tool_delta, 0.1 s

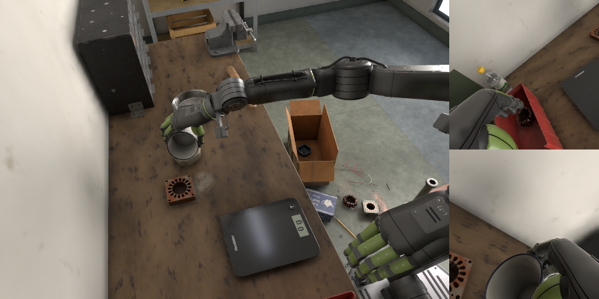R -160 644 575, -24 97 7, -97 -24 4, 75, tips 15 2 125, 21 93 126, 4 93 126, -13 91 122, -28 91 108. L 226 490 194, 0 100 0, 97 0 24, 96, tips 15 12 123, 21 -106 124, 4 -106 125, -13 -107 122, -28 -104 102. Camera 1610, -5 77 64, 100 7 0

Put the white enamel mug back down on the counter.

R520497494503519502485t500525499i499487500m500494499r501495500l500500500
